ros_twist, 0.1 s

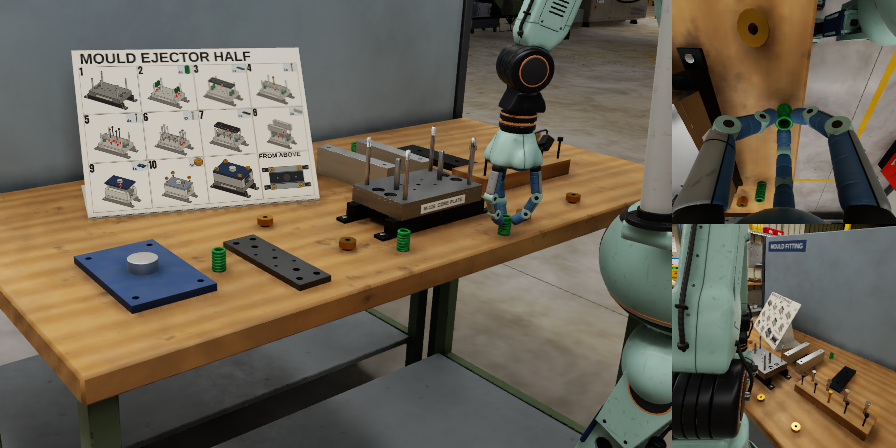R 184 235 936, 0 1 -100, -88 48 0, 17, tips 0 -17 146, 15 9 147, -14 8 147. Base. Camera -606 1267 1380, 72 -60 -35, -63 -78 4

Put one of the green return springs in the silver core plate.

twist: {linear: {x: 0.000, y: 0.000, z: 0.117}, angular: {x: 0.00, y: 0.00, z: -0.09}}
gripper: {position: 0.001}
thumb: {thumb_x: 0.000, thumb_y: 0.000, thumb_z: 0.000}
index: {index_x: 0.000, index_y: 0.000, index_z: 0.000}
middle: {middle_x: 0.000, middle_y: 0.000, middle_z: 0.000}
cmd_vel: {linear: {x: 0.000, y: 0.000}, angular: {z: 0.00}}
